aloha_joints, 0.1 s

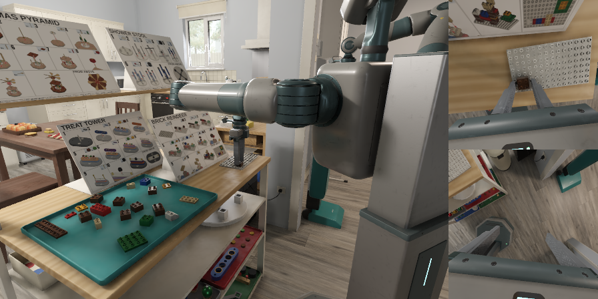R joints -16 130 21 119 125 -73 36, 460 -390 305, 0 0 -100, 0 -100 0, 128. L joints 91 28 -104 99 88 -76 109, 604 110 34, 0 0 -100, 60 -80 0, 44. Torso joints 685. Base. Camera -431 671 458, 87 -40 -30, -42 -91 -1
[1.580, 0.484, -1.817, 1.728, 1.535, -1.328, 1.898, 0.34, -0.272, 2.267, 0.359, 2.071, 2.178, -1.276, 0.632, 1.00, 0.685, 0.000, 0.000, 0.000]

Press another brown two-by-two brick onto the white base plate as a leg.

[1.616, 0.556, -1.809, 1.801, 1.555, -1.351, 1.909, 0.34, -0.272, 2.267, 0.358, 2.074, 2.176, -1.273, 0.634, 1.00, 0.686, 0.000, 0.000, 0.000]
